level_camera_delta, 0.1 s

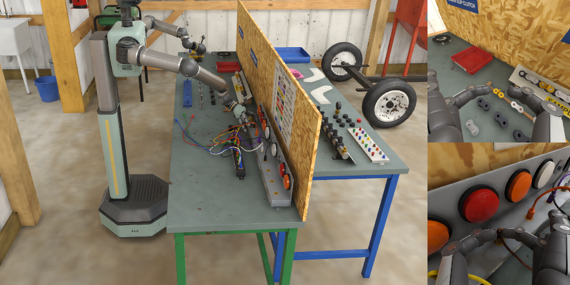R 244 991 1980, 76 45 -47, -52 -1 -85, 5, tips 0 -12 128, 23 89 139, 0 11 130, -23 91 138. L -17 830 2805, 70 47 54, 61 -1 -79, 25, tips 0 23 129, 23 -102 129, 0 -20 131, -23 -103 129. Base. Camera 1057, 0 49 87, 100 0 0

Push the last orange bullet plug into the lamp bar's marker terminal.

R499508500499500502495t500500501i500499500m500497499r500501499 L501500499500500500501t500500500i500500500m500500500r500500500 B500500500
